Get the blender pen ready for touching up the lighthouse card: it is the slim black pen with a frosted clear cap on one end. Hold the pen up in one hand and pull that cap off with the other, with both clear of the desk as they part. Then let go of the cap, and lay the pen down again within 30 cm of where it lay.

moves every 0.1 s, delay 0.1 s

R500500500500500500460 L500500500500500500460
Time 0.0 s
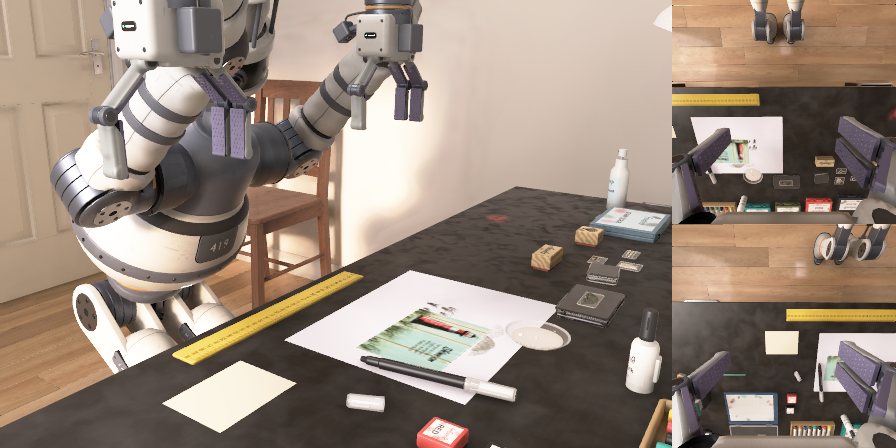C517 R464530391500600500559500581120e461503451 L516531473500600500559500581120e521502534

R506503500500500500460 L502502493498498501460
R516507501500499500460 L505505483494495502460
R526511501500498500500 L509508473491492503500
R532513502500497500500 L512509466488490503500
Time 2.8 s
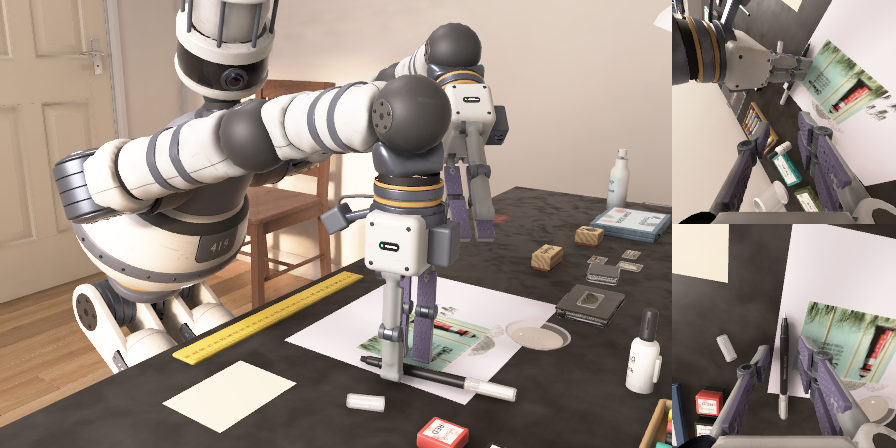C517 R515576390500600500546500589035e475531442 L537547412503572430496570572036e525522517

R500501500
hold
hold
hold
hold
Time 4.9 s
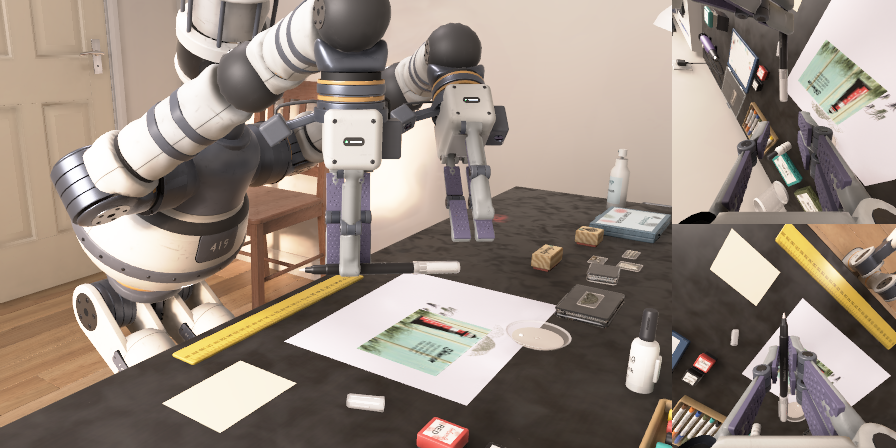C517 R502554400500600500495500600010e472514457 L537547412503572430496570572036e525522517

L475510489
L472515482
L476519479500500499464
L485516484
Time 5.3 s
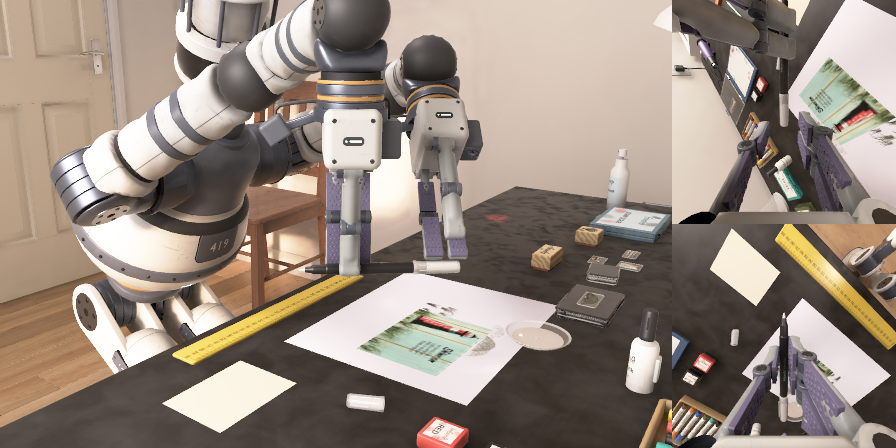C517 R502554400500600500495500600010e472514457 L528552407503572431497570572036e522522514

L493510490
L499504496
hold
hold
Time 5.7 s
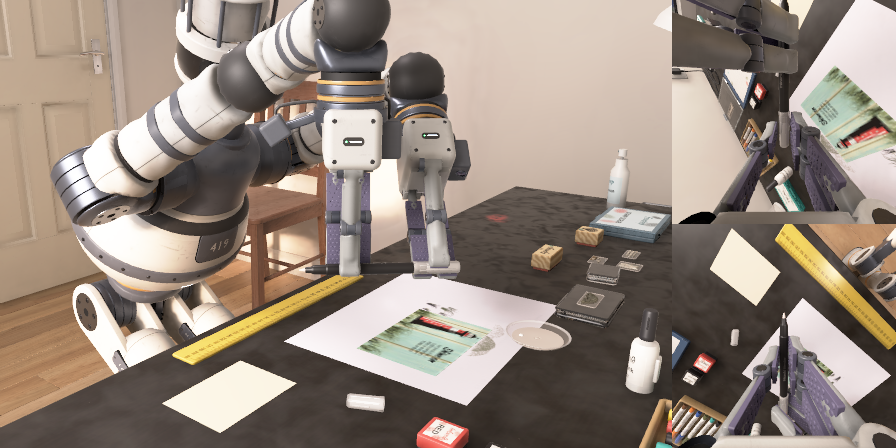C517 R502554399500600500496500600010e472514457 L525555403504572430497570572013e519524509

L501500500
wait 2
R499500500 L503500500
R498500500 L507500500
R496500500 L514500501
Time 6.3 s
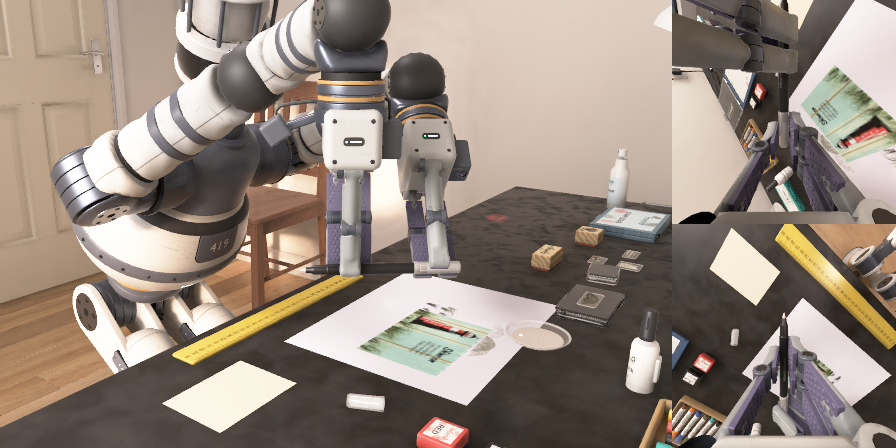C517 R502554400500600500496500600010e472514457 L525555403503572430497570572013e519524509

R493500500 L521500501
R494500500 L523500501
R495500500e498496501 L522500500
R496500499e496495501 L518500500
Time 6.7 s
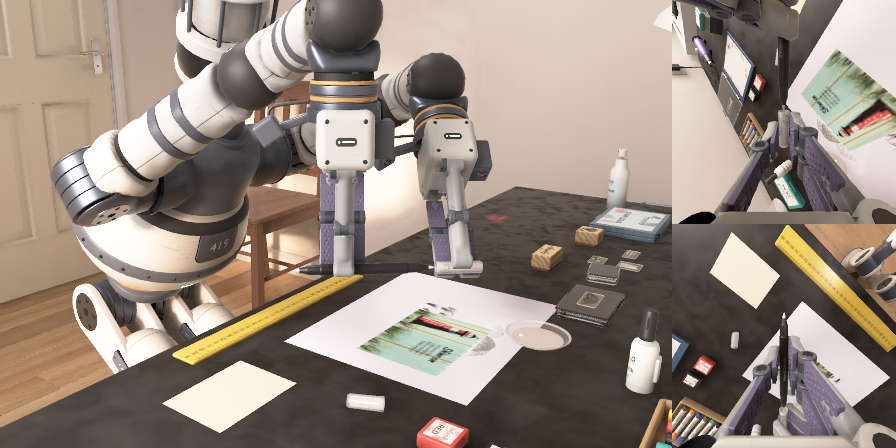C517 R501555400500600500495500600010e472513459 L532555403503572430497570572013e520526509

R497500499 L511500500
L506500500
hold
hold
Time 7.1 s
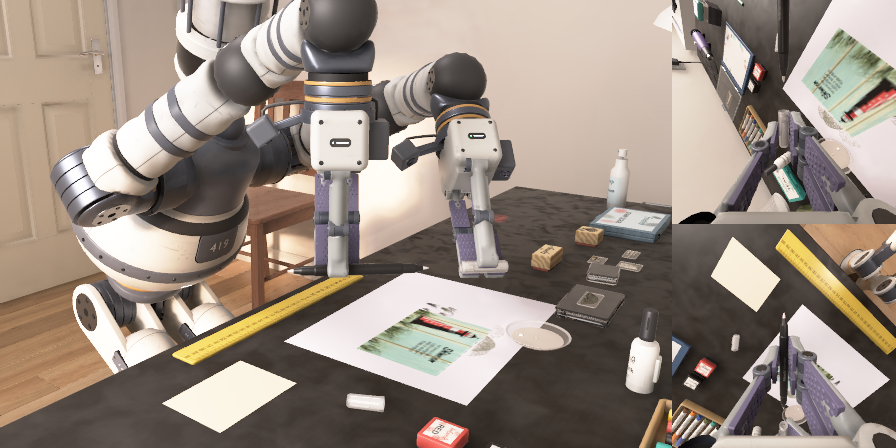C517 R499555399500600500495500600010e471512459 L537555403504572430497570572013e519529507

hold
R503501498500503500500 L501503517508500500500
R507503496500506500500 L502507535516500501500
R511505494500510500500 L502509548520500501500e512488515
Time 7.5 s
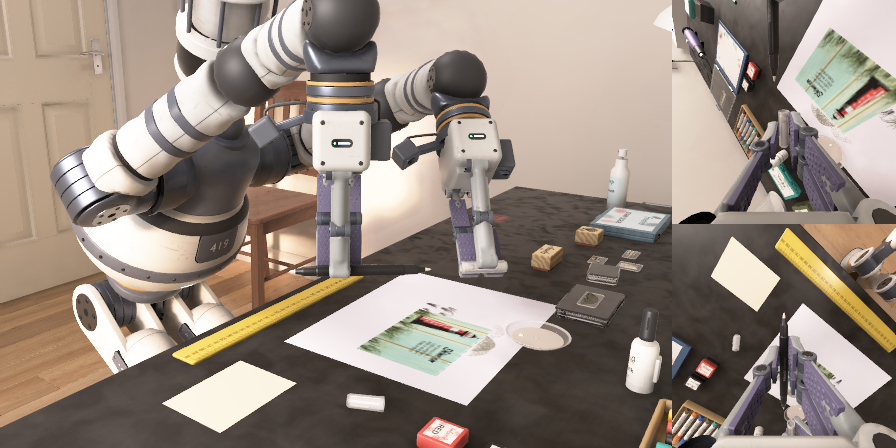C517 R500555399500600500498500600010e471512458 L538556408504576435497565576013e520528508

R513506493500512499500 L502512552522500501500
R515508492500514499500 L502515553522500501500
R516508491500515499500 L502518553522500502500
R517508490500515499500 L502523551522500502500
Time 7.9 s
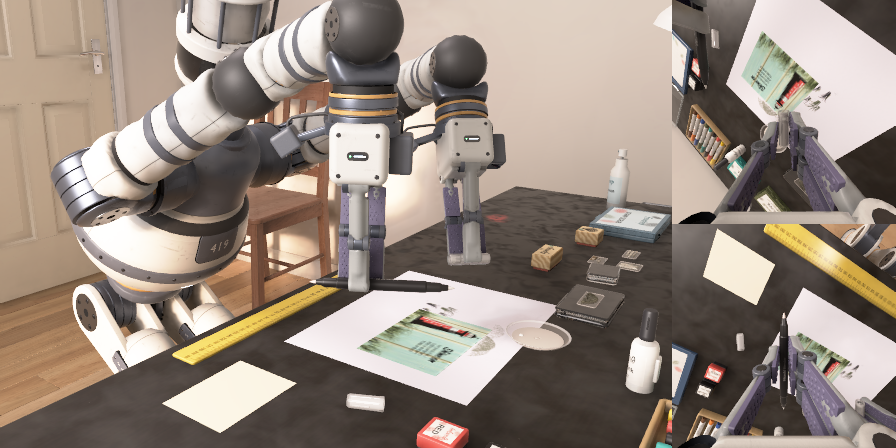C517 R506558396500600500516500599010e471516452 L539562428503591459496541591013e525523516

R517507489499515499500 L502527547523500502500
R516507490499515499500 L501529534523500501500
R514507491500513499500 L500528521521500501523
R512506493501510499500 L499520509516500501500
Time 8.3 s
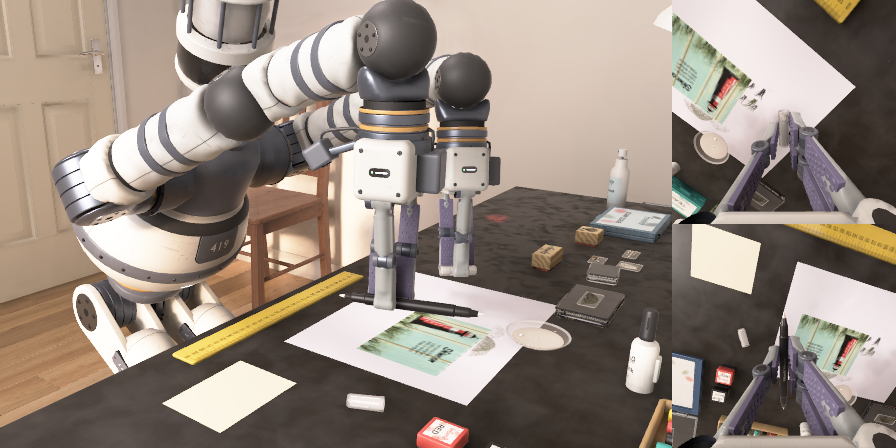C517 R512561392500600499537501593010e471521443 L539572445501599488495512599013e527523519

R508504495500508499500 L500511504510500500500
R504502497500505499500
L500501501
hold
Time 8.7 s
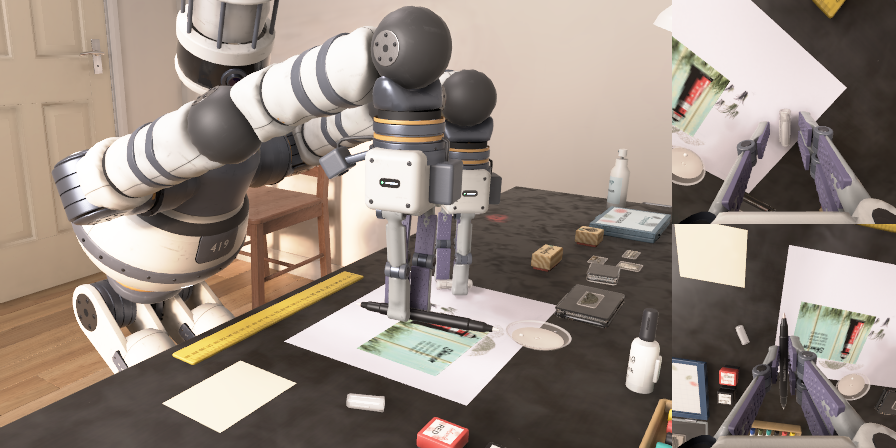C517 R515562390500600499546500589010e467526433 L539577446500600500495500600036e523527511

hold
L500500500
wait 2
R501515500 L500485501
R501529500 L499468503500500500534
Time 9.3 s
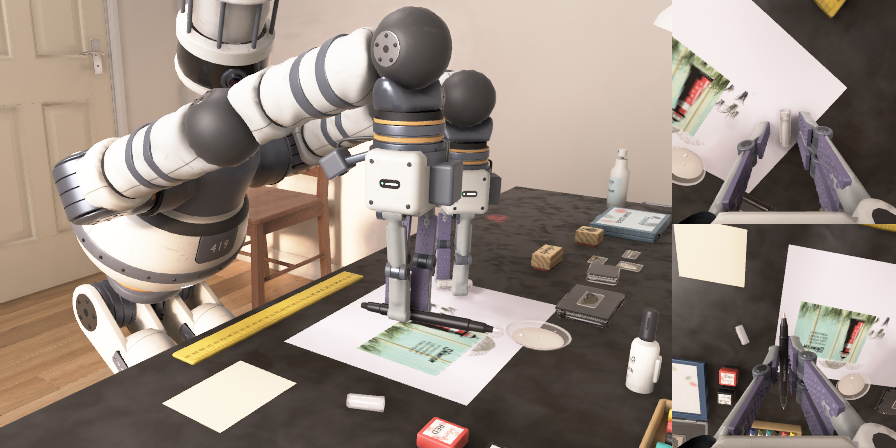C517 R515562390500600500546500589010e467527432 L539577446500600500495500600036e523527511

R500533501 L498455509e491484501
R499528500499500500519 L496453515e495481507
R500520500 L495457521e502478516
R501510501 L494468522
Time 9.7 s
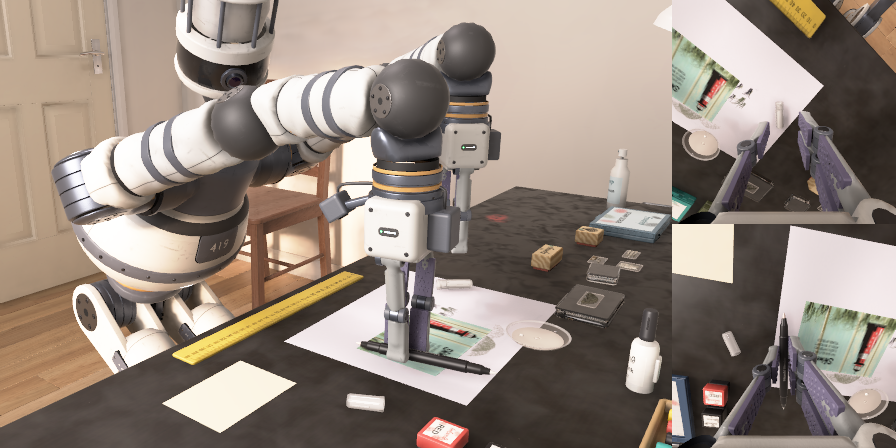C517 R515574390501600500546500589010e473527442 L538560449500600500495500600042e520521512

R500503501 L496483515
R500501500 L498494506
hold
hold
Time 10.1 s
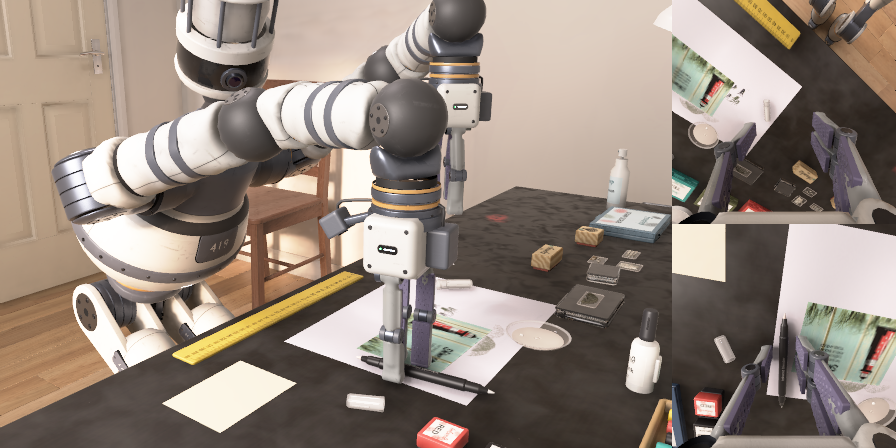C517 R515577390501600500546500589030e474528444 L537552456501600500495500600070e521515518

hold
hold
R499484500
R497468500500500500540
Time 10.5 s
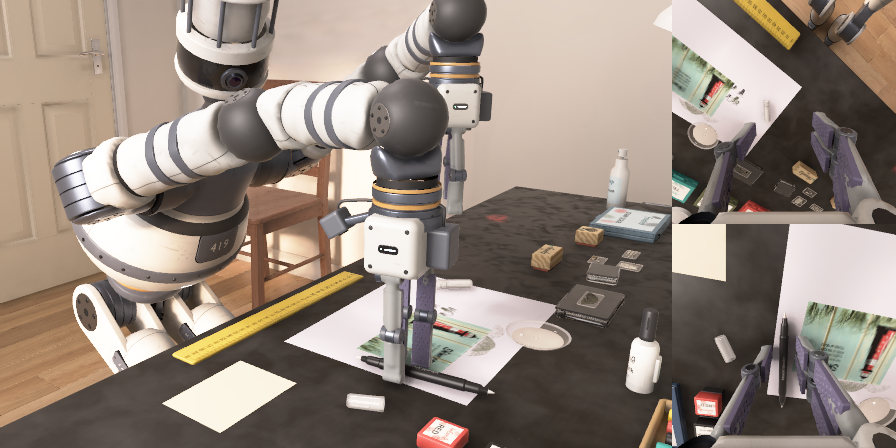C517 R515577390501600500546500589029e474528443 L537552456500600500495500600070e521515518

R490455500 L500500501
R484453499
R478458499
R476469499e494484504
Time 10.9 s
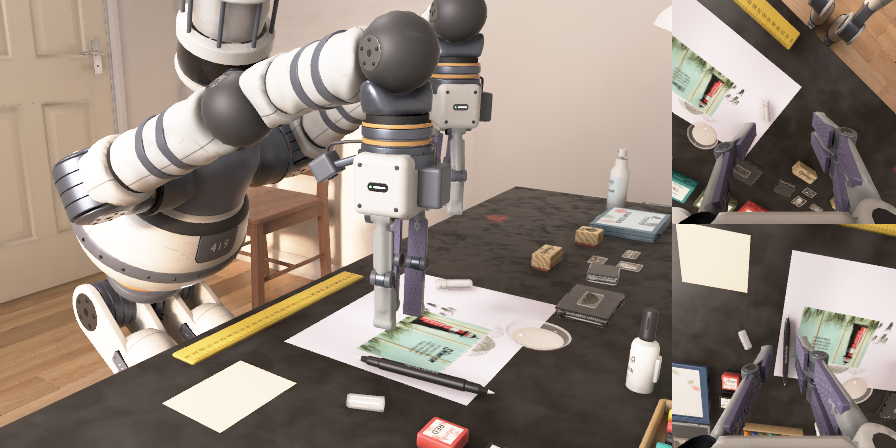C517 R512560390501600499546500589029e469521440 L537552456500600500495500600070e522515518

R484483500
hold
R499500500
hold
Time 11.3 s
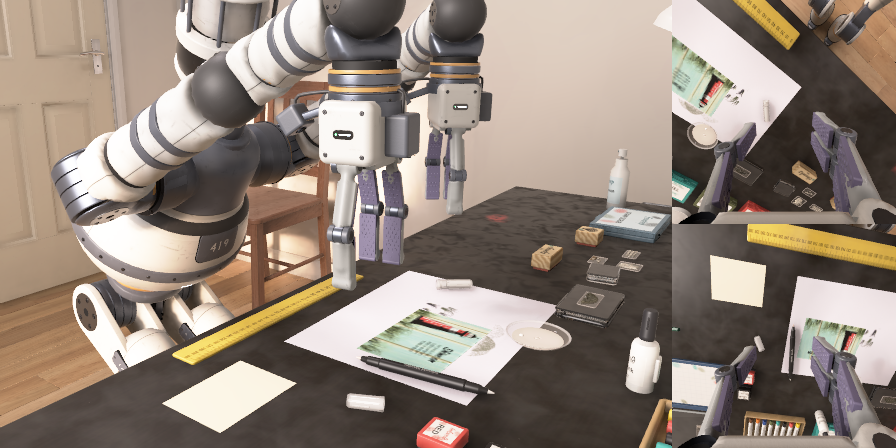C517 R506552390501600500546500589069e467517441 L537552456500600500495500600070e521515518

hold
hold
hold
hold
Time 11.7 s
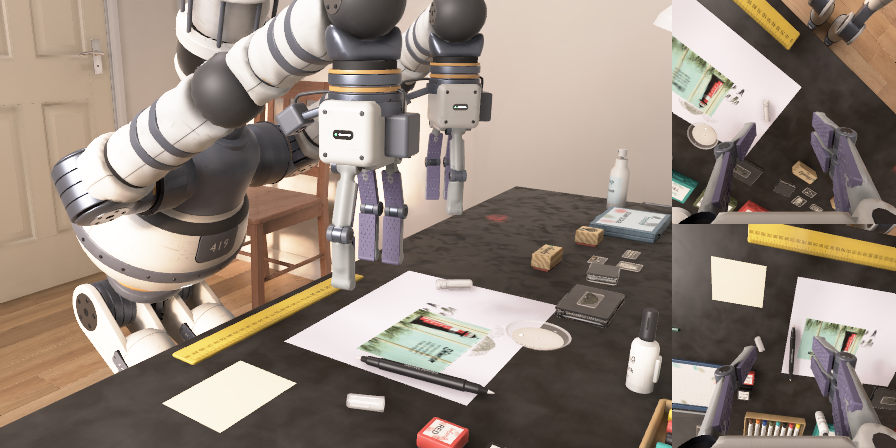C517 R505552390501600500546500589069e467517441 L537552456500600500495500600070e521515518

hold
hold
hold
hold
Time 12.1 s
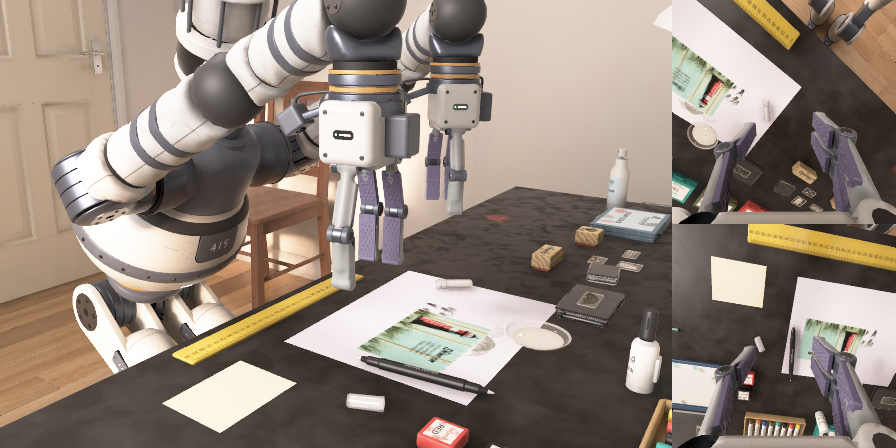C517 R505552390501600500546500589069e467517441 L537552456500600500495500600070e521515518

done
